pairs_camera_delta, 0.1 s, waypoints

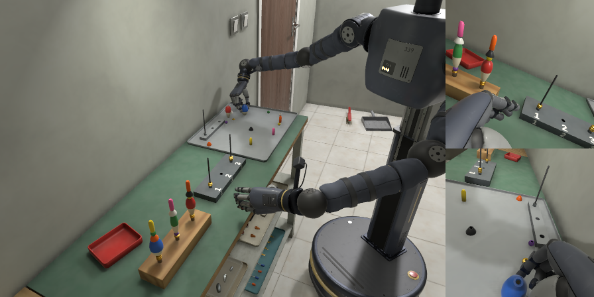R 108 -205 1637, 28 93 25, -73 37 -57, 19, tips 15 22 125, 15 70 126, 6 43 75, -10 40 66, -21 39 60. L 104 128 987, -6 1 100, 100 -6 7, 96, tips 15 12 123, 21 -106 124, 4 -106 125, -12 -107 122, -28 -104 102. Base. Camera 755, -5 -84 -54

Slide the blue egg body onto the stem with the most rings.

R: position x=+0 y=+0 z=+0 grip=-15 thumb thumb_x=+0 thumb_y=+9 thumb_z=-2 index index_x=+1 index_y=-8 index_z=-2 middle middle_x=+0 middle_y=+0 middle_z=-3 ring ring_x=+0 ring_y=+0 ring_z=-3 little little_x=+0 little_y=+0 little_z=-3 | L: position x=+0 y=+0 z=+0 | base forward=+0 left=+0 turn_left=+0.0
